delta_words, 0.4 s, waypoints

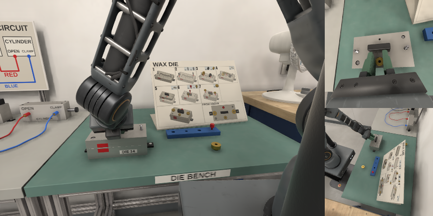R -134 187 419, -17 63 76, 98 1 21, 21. Base. Camera 276, 0 30 95, 100 1 0

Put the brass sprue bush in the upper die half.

R down 4 tipaway 0 open 15 B500500500
